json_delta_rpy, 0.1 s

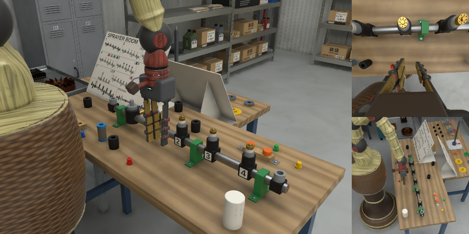R 394 -109 114, 0 -1 -100, 21 -98 1, 32. Base. Camera -4 -799 558, 50 75 -43, 83 -55 0

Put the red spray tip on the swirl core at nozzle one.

{"arm": {"position": {"x": -12.3, "y": 15.5, "z": -9.5}}}
